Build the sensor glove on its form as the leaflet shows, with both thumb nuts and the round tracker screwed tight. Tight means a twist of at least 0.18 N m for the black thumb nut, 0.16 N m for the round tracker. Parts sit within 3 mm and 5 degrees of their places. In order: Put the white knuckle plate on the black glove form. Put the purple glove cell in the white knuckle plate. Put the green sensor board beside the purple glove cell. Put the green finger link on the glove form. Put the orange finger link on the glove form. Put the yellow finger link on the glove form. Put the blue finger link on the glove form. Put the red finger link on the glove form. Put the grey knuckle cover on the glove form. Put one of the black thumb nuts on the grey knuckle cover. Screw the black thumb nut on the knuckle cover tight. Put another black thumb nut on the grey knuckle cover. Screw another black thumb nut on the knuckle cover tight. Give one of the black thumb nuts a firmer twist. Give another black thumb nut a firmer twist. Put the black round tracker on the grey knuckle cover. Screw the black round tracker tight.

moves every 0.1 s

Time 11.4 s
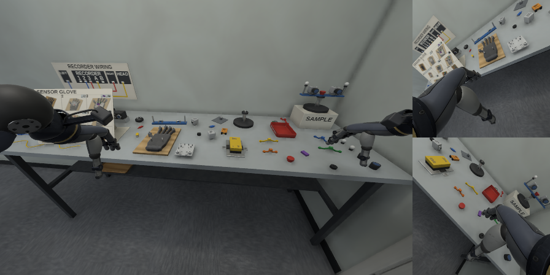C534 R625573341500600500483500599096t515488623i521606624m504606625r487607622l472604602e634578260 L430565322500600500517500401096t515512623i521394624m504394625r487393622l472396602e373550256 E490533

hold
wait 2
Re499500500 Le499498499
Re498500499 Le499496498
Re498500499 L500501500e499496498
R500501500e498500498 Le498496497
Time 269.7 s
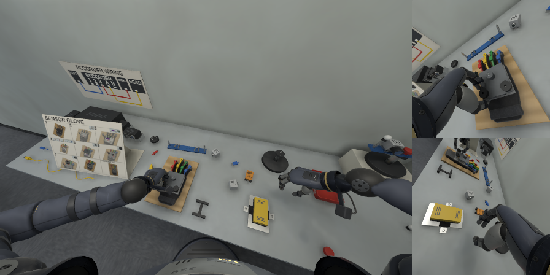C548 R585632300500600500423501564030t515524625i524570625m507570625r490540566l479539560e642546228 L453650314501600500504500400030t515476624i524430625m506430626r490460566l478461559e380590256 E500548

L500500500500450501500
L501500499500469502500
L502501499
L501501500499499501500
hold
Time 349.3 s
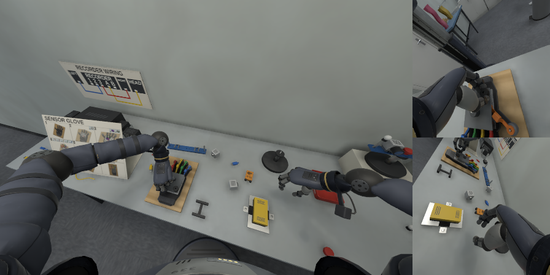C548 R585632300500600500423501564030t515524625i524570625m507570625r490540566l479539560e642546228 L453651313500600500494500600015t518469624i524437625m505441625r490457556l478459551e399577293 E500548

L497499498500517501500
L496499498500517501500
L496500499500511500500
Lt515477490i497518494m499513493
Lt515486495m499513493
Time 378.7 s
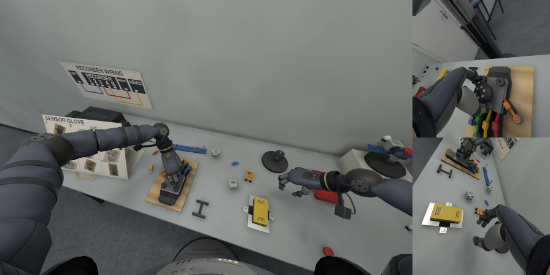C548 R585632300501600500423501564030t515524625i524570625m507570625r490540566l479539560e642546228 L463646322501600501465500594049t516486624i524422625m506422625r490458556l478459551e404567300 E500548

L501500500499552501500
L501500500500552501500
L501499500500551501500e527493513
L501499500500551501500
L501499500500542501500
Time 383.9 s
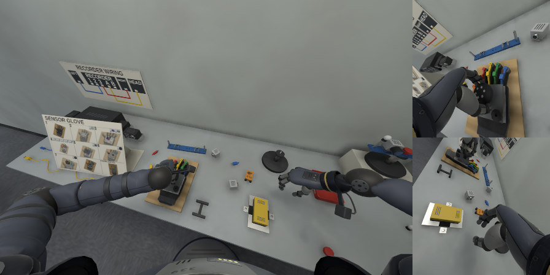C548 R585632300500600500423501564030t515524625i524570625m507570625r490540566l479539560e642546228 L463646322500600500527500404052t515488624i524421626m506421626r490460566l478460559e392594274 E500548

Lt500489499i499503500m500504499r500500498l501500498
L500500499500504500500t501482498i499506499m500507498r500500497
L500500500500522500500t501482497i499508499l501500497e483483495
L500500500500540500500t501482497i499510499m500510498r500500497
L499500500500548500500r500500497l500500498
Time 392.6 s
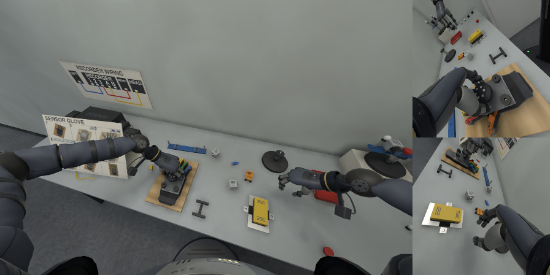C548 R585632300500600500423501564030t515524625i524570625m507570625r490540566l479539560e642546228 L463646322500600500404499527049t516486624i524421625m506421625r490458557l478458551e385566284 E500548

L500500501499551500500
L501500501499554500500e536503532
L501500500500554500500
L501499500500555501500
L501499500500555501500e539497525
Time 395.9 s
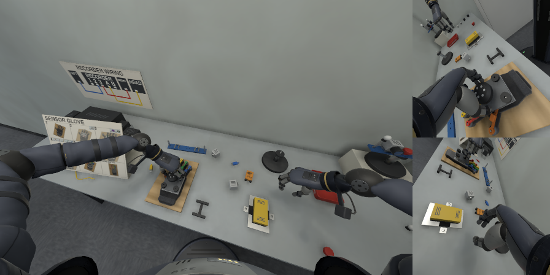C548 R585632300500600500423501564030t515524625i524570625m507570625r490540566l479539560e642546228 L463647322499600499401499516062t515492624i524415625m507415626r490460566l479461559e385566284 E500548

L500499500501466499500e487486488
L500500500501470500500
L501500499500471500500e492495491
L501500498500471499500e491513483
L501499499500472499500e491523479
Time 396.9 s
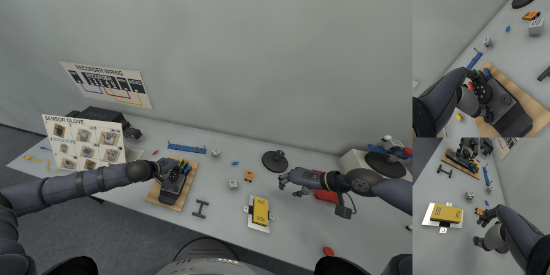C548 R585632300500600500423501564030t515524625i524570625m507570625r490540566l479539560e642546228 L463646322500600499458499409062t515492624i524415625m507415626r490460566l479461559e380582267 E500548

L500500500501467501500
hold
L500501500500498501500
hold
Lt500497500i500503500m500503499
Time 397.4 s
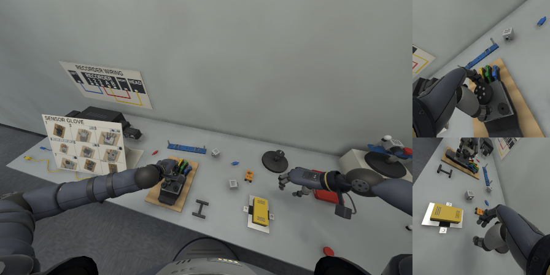C548 R585632300500600500423501564030t515524625i524570625m507570625r490540566l479539560e642546228 L463646322500600500487500401062t515492624i524415625m507415626r490460566l479461559e384588268 E500548

Lt500495500i500505500m500505499
Lt500495500i500505500m500505500
Lt500495500i500505500m500505500
Lt500501500i500505500m500505500
Lt500501500i499500500m499500500
Lt500494500i499502500m500502500
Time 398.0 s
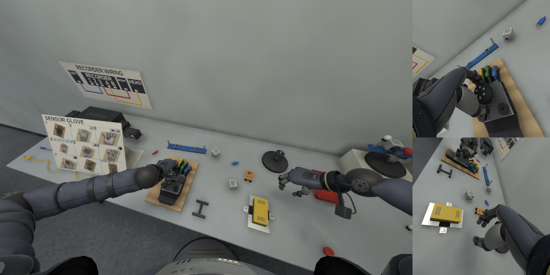C548 R585632300500600500423501564030t515524625i524570625m507570625r490540566l479539560e642546228 L463646322500600500486500401053t515489624i524421625m506421625r490460566l479461559e384588268 E500548

Lt501485499i499505500m500505499r500500497l501499498
L500500499500502500500t501481497i499508499m500508498
L500500500500518500500r500500497l501500497
L500500500499537500500t501482497i499510499m500510498r500500497l500500498
L500500500499544499500i500510499r500500497l500500498
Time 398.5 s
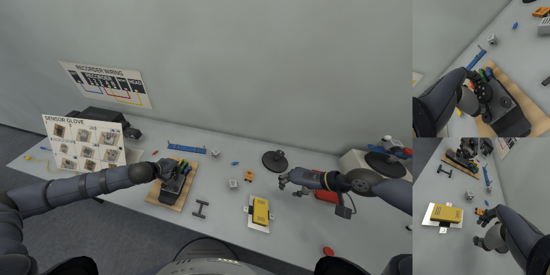C548 R585632300500600500423501564030t515524625i524570625m507570625r490540566l479539560e642546228 L463646322499600499451499413049t515486624i523421625m506421625r490460562l479461556e381583267 E500548

L500500499500543499500r500500497l500500498e490468507
L500500499500540499500r500500497l500499498
L500500500499535500500
L500500500499532500500r500499498l500499498
L499500500500532500500
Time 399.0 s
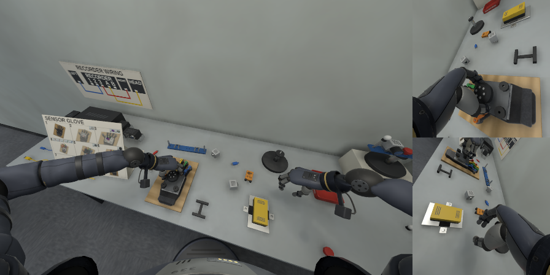C548 R585632300500600500423501564030t515524625i524570625m507570625r490540566l479539560e642546228 L463647322499600500407499464049t515486624i524422625m507422625r491460558l479459553e379569274 E500548

L499500500500533500500
L500500500500535500500r499499499l500499498
L500500500499538500500
L500500500499544500500e522505525
L500500500500549500500r500499499
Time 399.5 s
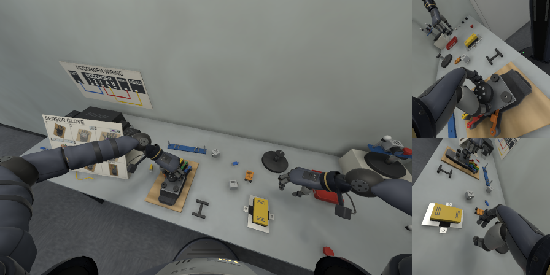C548 R585632300501600500423501564030t515524625i524570625m507570625r490540566l479539560e642546228 L463647322500600500407500537049t515486624i524421626m507422625r490459557l478458551e386571283 E500548

L500500500500551500500
L500499500500543500500
L500499500500523500500
hold
hold
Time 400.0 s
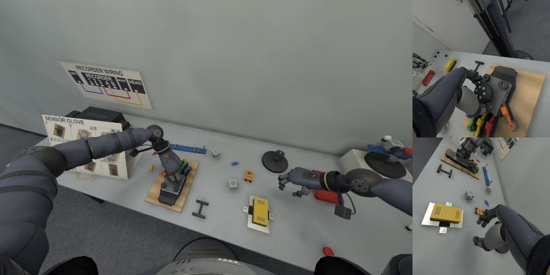C548 R585632300500600500423501564030t515524625i524570625m507570625r490540566l479539560e642546228 L463647322501600500436501577049t516486624i524422626m507422625r490458556l478458551e397573293 E500548

hold
L500500500500520501500e515496513
L500500500500540501500t499482498r500499500
L500499501500539500500
L500499500500531500500
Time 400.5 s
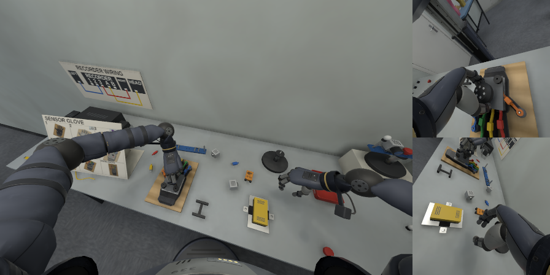C548 R585632300500600500423501564030t515524625i524570625m507570625r490540566l479539560e642546228 L463647322500600500479500598049t515486625i524421626m507422625r490457556l478458551e405572299 E500548

L500500500500528500500e519496512
L500500500500527501500
L500499500500527501500
L500500500500528500500
L500500500500528500500t496482497
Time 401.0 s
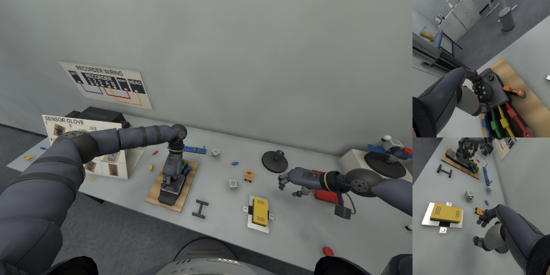C548 R585632300500600500423501564030t515524625i524570625m507570625r490540566l479539560e642546228 L463647322500600500531500595049t519486625i524421626m506422625r490457556l478458551e414571304 E500548

L499499500500526500500e512494507
L499500501500516500500t493482497m501508498
hold
Lt490483497
Lt489483496
Lt493487498i500508499m501506499
Lt497496500i500503500m500502500
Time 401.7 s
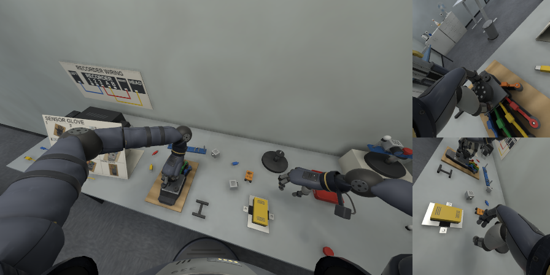C548 R585632301500600500423501564030t515524625i524570625m507570625r490540566l479539560e642546229 L463647322500600499548500588050t520486625i524421626m505422626r490457556l478458551e417569306 E500548

Lt500501500i500499500m500499500
Lt500502500i500498500m500498500
L500500500t500503500i500497500m500497500
Lt500504500i500496500m500496500
Lt498507500i500494500m501493500r500501502l500501504
Lt497505500r500502506l500501503
Lt496503500r500501504l501502506
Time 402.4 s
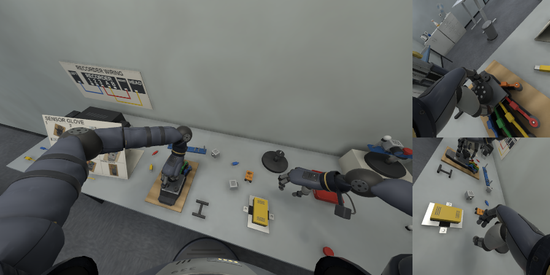C548 R585632300500600500423501564030t515524625i524570625m507570625r490540566l479539560e642546228 L463647322500600500549500587065t518494625i524413626m505413626r490459560l478459554e417569306 E500548

Lm501499500l500501503
Lr500500502l500500503
Lt499500500l500500502
L500499500r500500502
Lr500500502l501500501
L500496500r500500502l501500501
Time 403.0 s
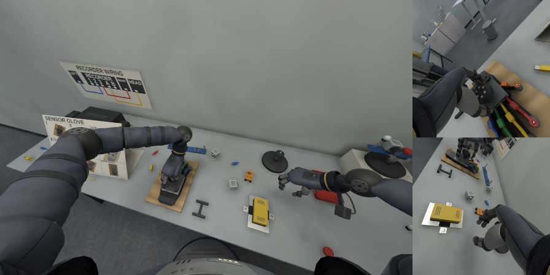C548 R585632300500600500423501564030t515524625i524570625m507570625r490540566l479539560e642546228 L463646322500600500549500587066t515494625i524413626m506413626r490459564l479460558e417569306 E500548

L499486500
L498477500500498500500r500501501
L491480495500488500500r500501501
L483487490500476500500r500501501
L479491489500470500500e466496483
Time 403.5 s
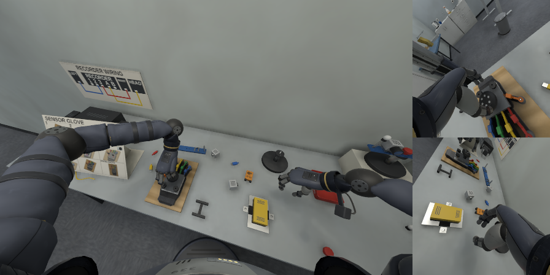C548 R585632300500600500423500564030t515524625i524570625m507570625r490540566l479539560e642546228 L458637319500600500526500597066t515494625i524413626m506413626r490460566l479460559e409566303 E500548

L480492490499469500500e467493482
L483493491499469500500
L484494492500469500500
L485494492500470500500
L485494492500470500500
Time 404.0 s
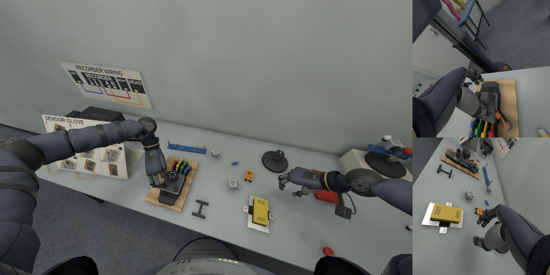C548 R585632300500600500423500564030t515524625i524570625m507570625r490540566l479539560e642546228 L449633315499600500467500594066t515494625i524413626m506413626r490460566l479460559e391563291 E500548

L485495492500469500500
L485495492500469499500e472492469
L486495492500469499500
L487494493500469500500
L486495493500470500500
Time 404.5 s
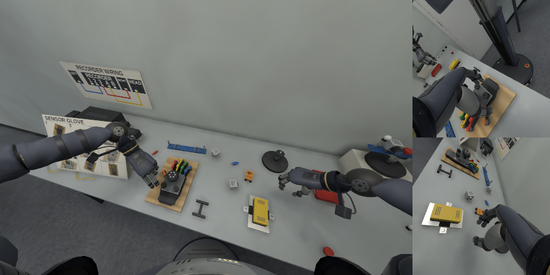C548 R585632300500600500423501564030t515524625i524570625m507570625r490540566l479539560e642546228 L441630310500600500419500559066t515494625i524413626m506413626r490460566l479460559e376560273 E500548

L486495493500470500500
L486495492500469500500
L486494492500469500500
L485494492500470500500
L485494492500470499500
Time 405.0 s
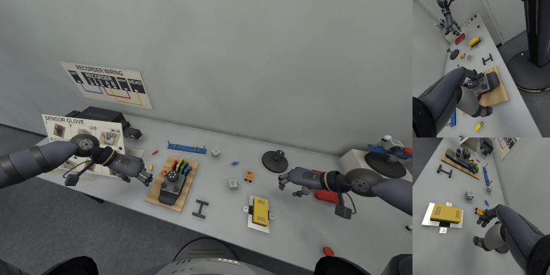C548 R585632300500600500423501564030t515524625i524570625m507570625r490540566l479539560e642546228 L433627306500600499400500504066t515494625i524413626m506413626r490460566l479460559e367555252 E500548

L485494492501469500500
L484494491501469500500
L483493490500470500500
L482493490500470500500
L482493491500473500500
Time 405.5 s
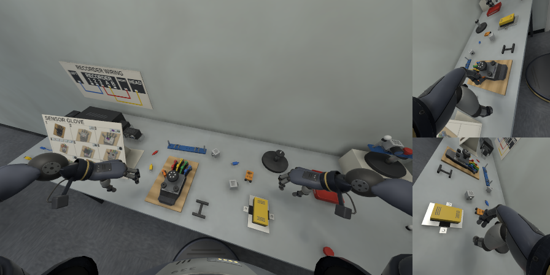C548 R585632300500600500423501564030t515524625i524570625m507570625r490540566l479539560e642546228 L424623301500600500415500448066t515494625i524413626m506413626r490460566l479460559e364548229 E500548

L484494492500479500500
L491496496500488500500e501497482
hold
L500500500
hold
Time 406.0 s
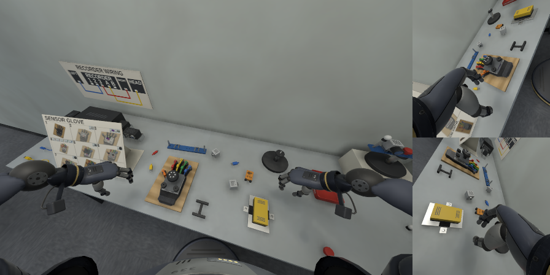C548 R585632300500600500423501564030t515524625i524570625m507570625r490540566l479539560e642546228 L421622299500600500424500435066t515494625i524413626m506413626r490460566l479460559e365545221 E500548

hold
hold
hold
hold
hold
hold
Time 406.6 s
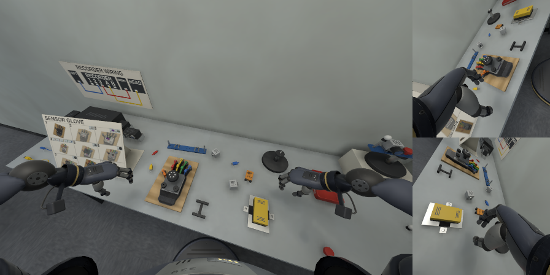C548 R585632300500600500423501564030t515524625i524570625m507570625r490540566l479539560e642546228 L421622299500600500424500435066t515494625i524413626m506413626r490460566l479460559e365545221 E500548

hold
hold
hold
hold
hold
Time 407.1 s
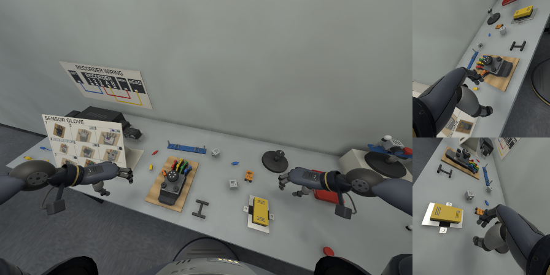C548 R585632300500600500423501564030t515524625i524570625m507570625r490540566l479539560e642546228 L421622299500600500424500435066t515494625i524413626m506413626r490460566l479460559e365545221 E500548

done
